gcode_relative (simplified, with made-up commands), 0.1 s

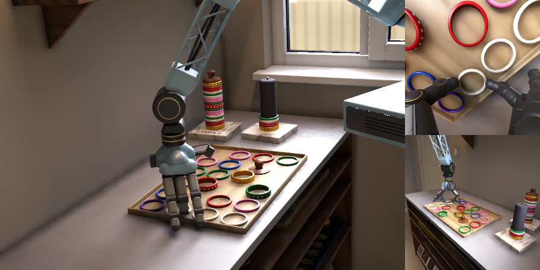R 429 567 21, -1 1 -100, -91 41 1, 55, tips 0 -40 164, 30 119 161, 0 38 167, -30 119 162. Camera -699 1263 671, 78 -54 -33, -59 -80 -8

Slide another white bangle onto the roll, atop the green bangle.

G91 G1 X0.0 Y0.0 Z0.0 A0.0 B0.0 C0.0 S37.2
M100 (index) 0.0 -0.8 1.9
M100 (ring) 0.0 -0.5 1.5
